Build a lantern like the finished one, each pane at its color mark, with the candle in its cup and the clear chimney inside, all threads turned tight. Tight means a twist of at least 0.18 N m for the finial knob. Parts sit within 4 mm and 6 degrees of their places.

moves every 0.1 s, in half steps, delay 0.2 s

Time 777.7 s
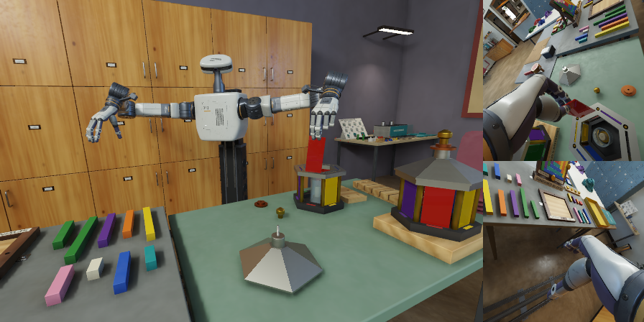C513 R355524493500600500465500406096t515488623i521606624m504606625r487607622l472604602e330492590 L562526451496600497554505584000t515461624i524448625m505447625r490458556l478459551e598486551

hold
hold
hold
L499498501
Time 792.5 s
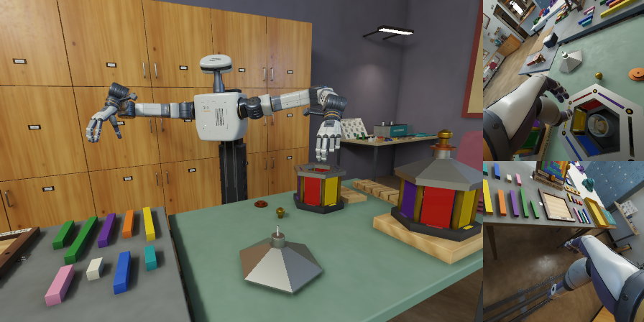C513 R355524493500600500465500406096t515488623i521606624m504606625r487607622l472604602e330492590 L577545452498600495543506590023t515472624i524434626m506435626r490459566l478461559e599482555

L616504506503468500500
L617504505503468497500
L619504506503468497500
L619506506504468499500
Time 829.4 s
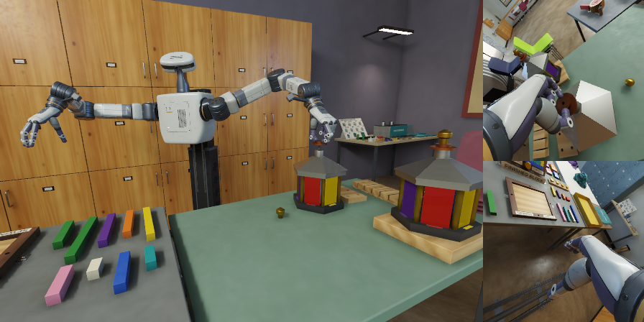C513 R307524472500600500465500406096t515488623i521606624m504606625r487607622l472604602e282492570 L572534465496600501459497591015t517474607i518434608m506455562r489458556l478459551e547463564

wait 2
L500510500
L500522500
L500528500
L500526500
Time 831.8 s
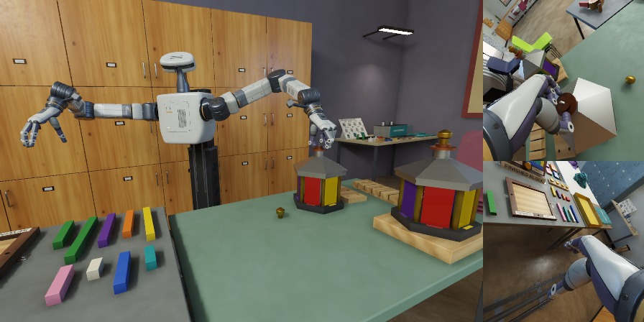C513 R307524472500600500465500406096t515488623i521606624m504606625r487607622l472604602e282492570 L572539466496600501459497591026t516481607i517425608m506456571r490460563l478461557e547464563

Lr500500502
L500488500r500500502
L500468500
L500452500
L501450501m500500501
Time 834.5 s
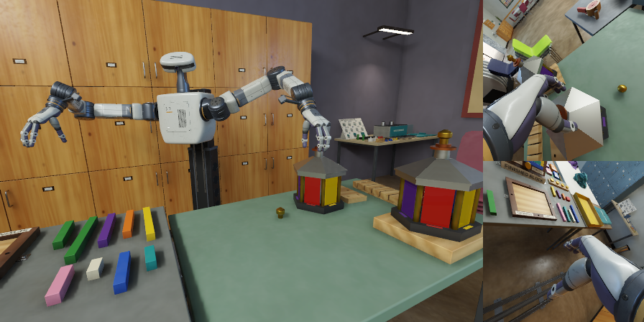C513 R307524472500600500465500406096t515488623i521606624m504606625r487607622l472604602e282492570 L560538457497600501459498591070t515496624i523413625m506409625r490460566l479461559e546460555

L419556446499500499500t500496500i500504500m500505500
L422560449497500497500t500497500m500505500
L426564451m500502500
L434576457t500498500
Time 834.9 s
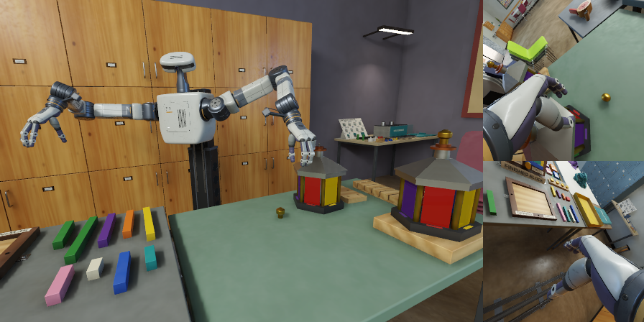C513 R307524472500600500465500406096t515488623i521606624m504606625r487607622l472604602e282492570 L545549447498600501459498591051t515487624i523422625m506421625r490460566l479461559e548467541

L447584462499500499500t500491499i500505499m500505499r500499499l500500499
L462596472t500497500i500502500m500502500r500499500l501500500
L473598482t499500500i500499500m500499500r500500501l500500501
L485586492t500503500l500500501
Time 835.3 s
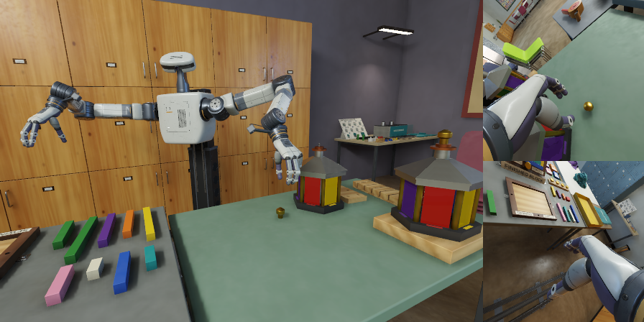C513 R307524472500600500465500406096t515488623i521606624m504606625r487607622l472604602e282492570 L534562439499600500459500591044t515483624i523424625m506424625r490460565l479461559e550477532

L493566498
L500536500t500501500
L500514500
hold
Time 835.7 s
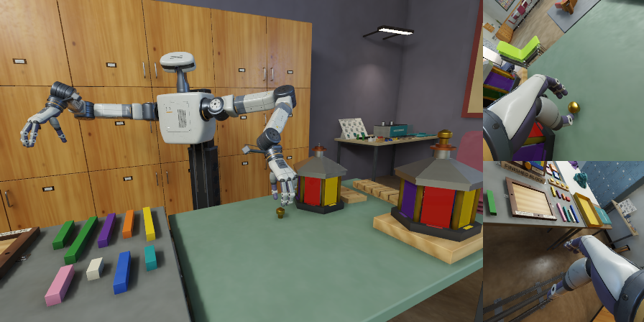C513 R307524472500600500465500406096t515488623i521606624m504606625r487607622l472604602e282492570 L530580437500600500460500591045t515483624i523423625m506423625r490460566l479461560e550489525

hold
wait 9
L500508500t500495500i500505500m500505500
L500518500
L500526500t500495500m500505500
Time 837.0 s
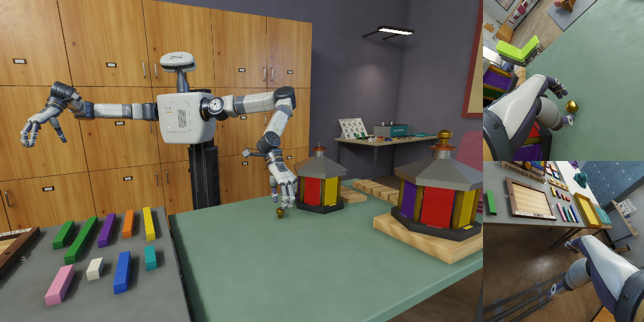C513 R307524472500600500465500406096t515488623i521606624m504606625r487607622l472604602e282492570 L530580437500600500460500591044t515482624i523424625m506424625r490460566l479461560e550490525

L500528500t500496500i500505500m500505500
L500524500t500496500m500505500
L500520500i500504500m500505500
Lt500496500i500505500m500505500
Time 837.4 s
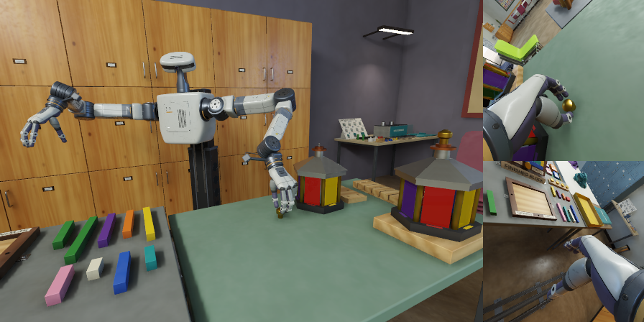C513 R307524472500600500465500406096t515488623i521606624m504606625r487607622l472604602e282492570 L530585437500600500460500591031t515477624i523431625m506431625r490460566l479461560e549492523

Lt500496500m500505500
L500500500t500496500i500505500m500505500
Lt500497499i500501499m500501499
Lt500492498i500502499m500502498r500500498l500500498
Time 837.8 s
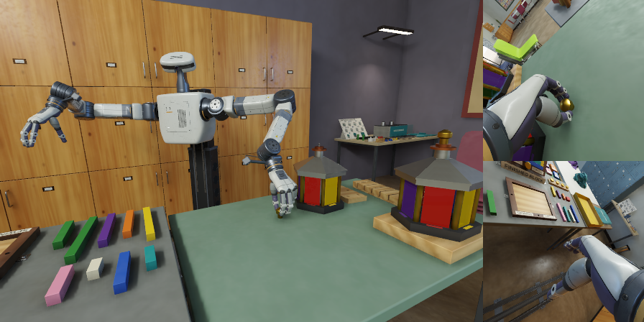C513 R307524472500600500465500406096t515488623i521606624m504606625r487607622l472604602e282492570 L530587437500600500460500591025t515475625i524434626m506435626r490460566l479461560e549493523

Lt501488497i499504499m500504498r500500497l501500497
Li499505499
L500494500m500506498r500500497l501499497
L500470500i499506498r500500497
L500440500l501500498
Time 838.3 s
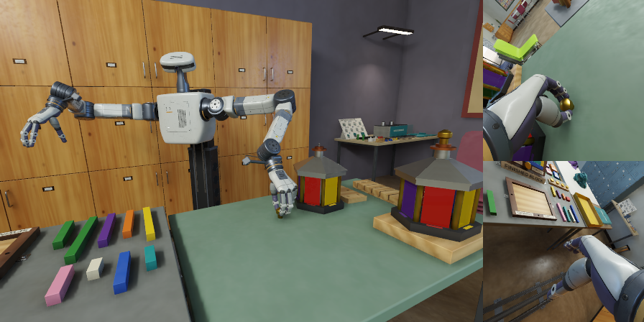C513 R307524472500600500465500406096t515488623i521606624m504606625r487607622l472604602e282492570 L530587437500600500460500591023t515473624i524434625m506435625r490460563l479461557e549493523

L501408501t501489497r500500497l500500498
L504390504
L514384509r500499497l500500498
L525386516
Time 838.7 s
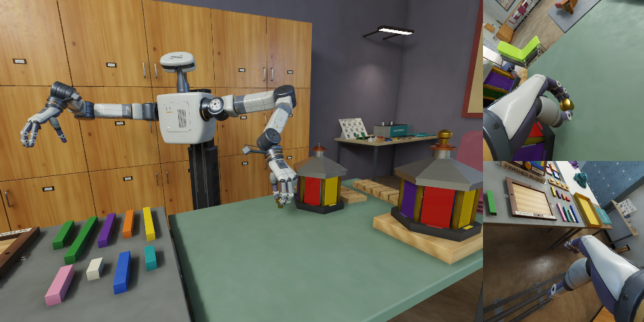C513 R307524472500600500465500406096t515488623i521606624m504606625r487607622l472604602e282492570 L531572437500600500459500591023t515473624i524435625m506436625r490460560l479460554e550485528

L537394526r500499498l500499498
L546400534
L559410541
L567416545t500489498r500499499l500499499e486442569
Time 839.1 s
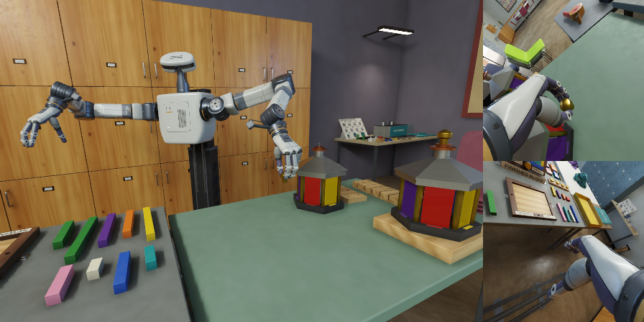C513 R307524472500600500465500406096t515488623i521606624m504606625r487607622l472604602e282492570 L537551442500600500459500591023t516473624i524435625m506436625r490459557l478460552e549470538

L572422548
L574424549
L574426552r499499499
L572426551
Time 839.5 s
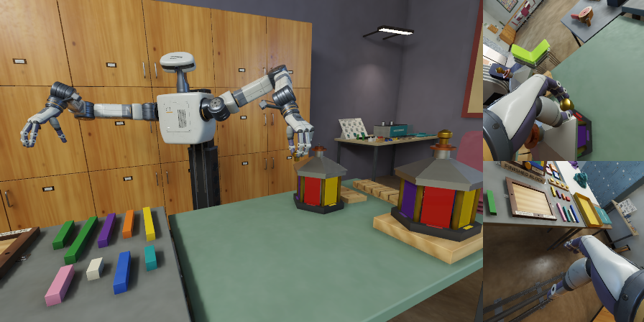C513 R307524472500600500465500406096t515488623i521606624m504606625r487607622l472604602e282493570 L549537449500600500459500591023t515473624i523435625m506436625r490458556l478459551e547462548

L574424552
L571430549501502499500
L564458545
L552492534
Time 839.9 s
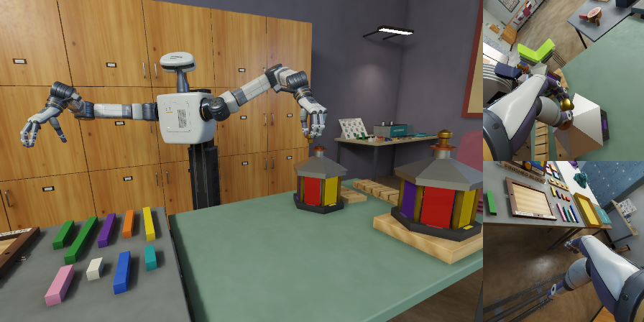C513 R307524472500600500465500406096t515488623i521606624m504606625r487607622l472604602e282492570 L564521461500600500459500591023t515473624i523435625m506436625r490458556l478459551e545458564

L531526520
L515540508
L501534501
hold
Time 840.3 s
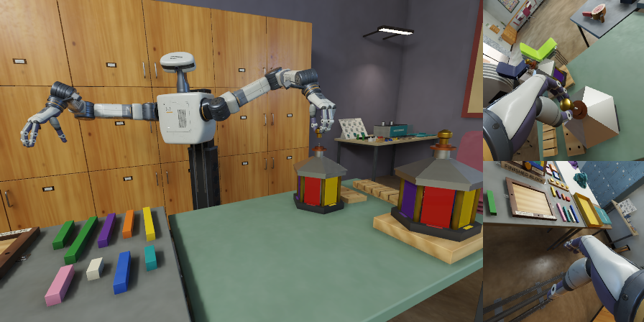C513 R307523472500600500465500406096t515488623i521606624m504606625r487607622l472604602e282493570 L572523466500600500460500592023t515473624i523435625m506436625r490458556l478459551e545461567

hold
hold
L500500500
hold
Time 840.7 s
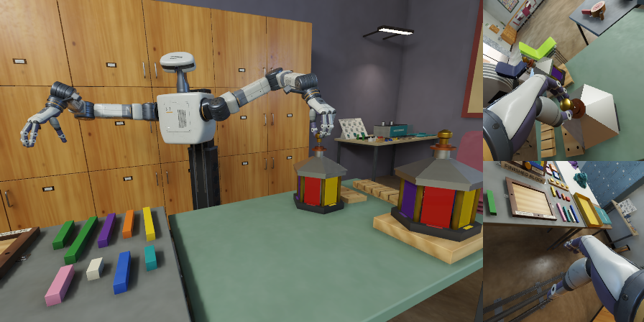C513 R307524472500600500465500406096t515488623i521606624m504606625r487607622l472604602e282492570 L572525466500600500460500592023t515473624i523435625m506436625r490458556l478459551e546461567

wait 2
L500500500
L501502499501500501500
L501506499
L500510497
L499510499
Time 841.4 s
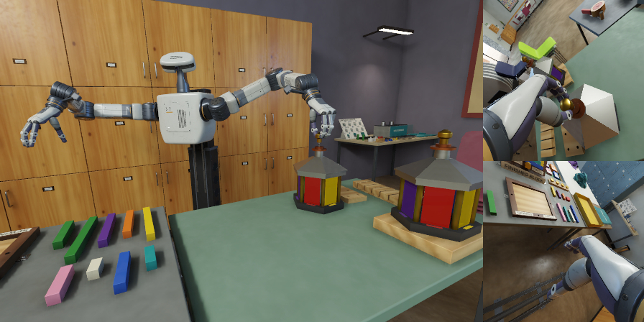C513 R307524472500600500465500406096t515488623i521606624m504606625r487607622l472604602e282492570 L572525465500600501460499592023t515473624i523435625m506436625r490458556l478459551e546461567

L500506500
hold
L500500500
hold
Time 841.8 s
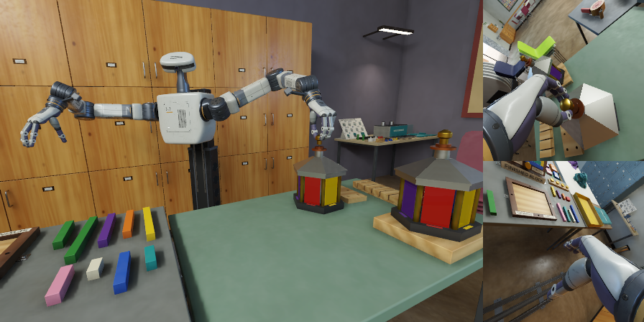C513 R307524472500600500465500406096t515488623i521606624m504606625r487607622l472604602e282492570 L572527465500600501460499592023t515473624i523435625m506436625r490458556l478459551e546462566

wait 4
L500504500
L500508500
L500508500
hold
hold
